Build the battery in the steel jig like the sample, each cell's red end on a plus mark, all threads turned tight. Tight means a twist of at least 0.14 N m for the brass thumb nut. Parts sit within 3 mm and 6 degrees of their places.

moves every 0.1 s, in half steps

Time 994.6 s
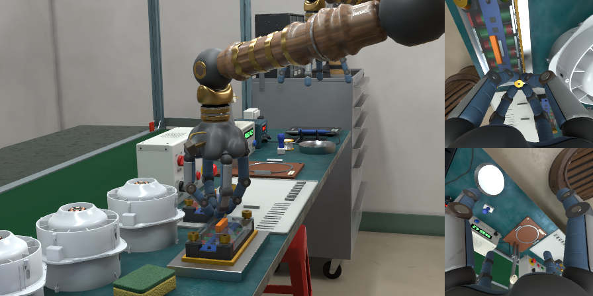C512 R573548744500600500468500405196t500390679i609500679m500609679r391500679e668489785 L493598549500600500406500467020t500519679i518505679m497480679r480503678e573503485

Lt500505500i506499500m501495500r495499500
Lt500510500i511498500m502490500r489498500
Lt500514500i516497500m502486500r484498501
Lt500513500i515497500m502487500r486499501
Lr492499501
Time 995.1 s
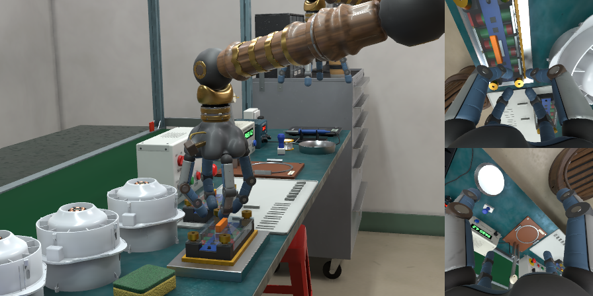C512 R573548744500600500468500405196t500390679i609500679m500609679r391500679e668489785 L494598549500600500406500467050t500535679i534501679m500465678r464500679e573503485

hold
Li502499500
hold
L502496501
L502488501
L503474499
L503450499e496470500
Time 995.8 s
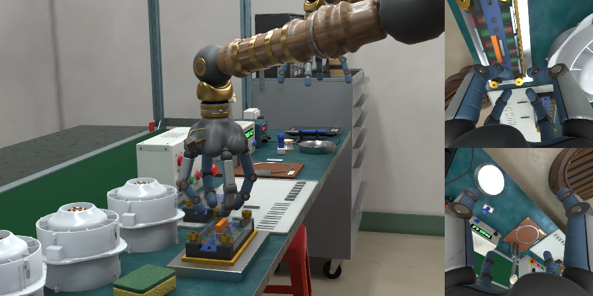C512 R572548744500600500468500405196t500390679i609500679m500609679r391500679e668489785 L493595549500600500406500467055t500537679i537500679m500463679r463500679e573502484

L506426499e498458496
L509412496e503454492
L520408494e507450488
L538416489
L556432483
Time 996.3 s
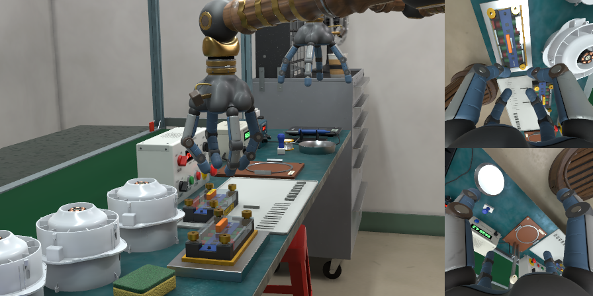C512 R573548744500600500468500405196t500390679i609500679m500609679r391500679e668489785 L498573548499600500406499467055t500537679i537500679m500463679r463500679e577488479

L570460478
L574488476e545492462
L559506481e533498474
L539514487e522508483
L520514494e506512494
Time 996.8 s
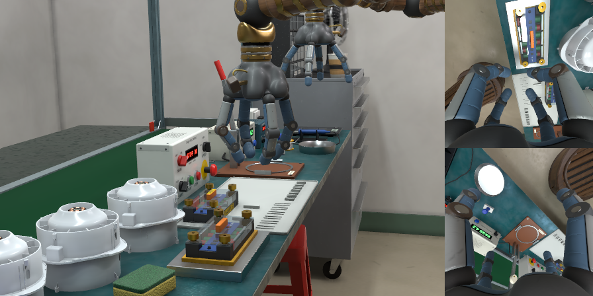C512 R573548744500600500468500405196t500390679i609500679m500609679r391500679e668489785 L514569543499600500406499467055t500537679i537500679m500463679r463500679e588486470

L507506500e500504500
hold
hold
hold
hold
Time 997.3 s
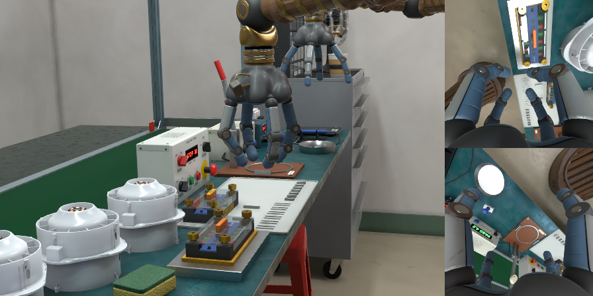C512 R572548744500600500468500405196t500390679i609500679m500609679r391500679e668489785 L515570543500600500406500467055t500537679i537500679m500463679r463500679e589486469

hold
hold
hold
hold
hold
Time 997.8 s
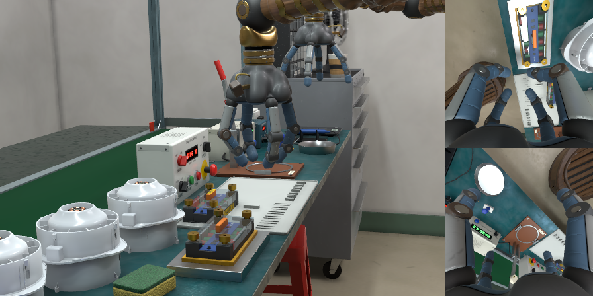C512 R573548744500600500468500405196t500390679i609500679m500609679r391500679e668489785 L515570542500600500406500467055t500537679i537500679m500463679r463500679e589486469

hold
hold
hold
hold
hold
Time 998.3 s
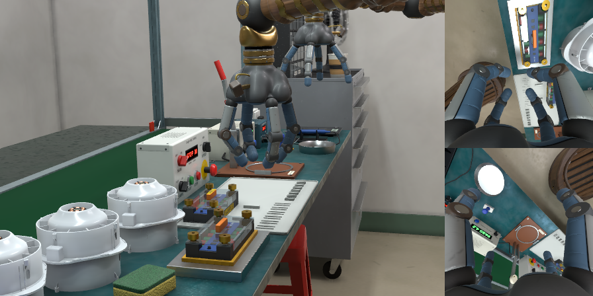C512 R573548744500600500468500405196t500390679i609500679m500609679r391500679e668489785 L515570542500600500406500467055t500537679i537500679m500463679r463500679e589486469

done
